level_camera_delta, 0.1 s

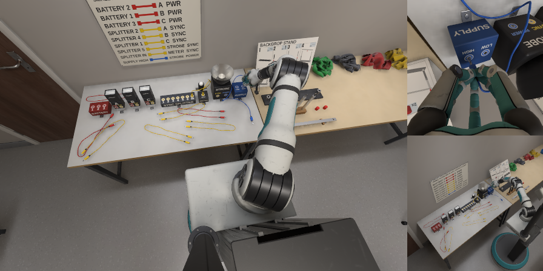R 285 857 836, -39 80 46, -50 -60 63, 6, tips 0 -9 144, 10 -4 145, 8 9 145, -8 9 144, -10 -3 145. Base. Camera 1741, 0 90 44, 100 0 0

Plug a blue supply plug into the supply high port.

R500501500500500500513t500520485i470510473m479474473r520475474l530510473 B500500500
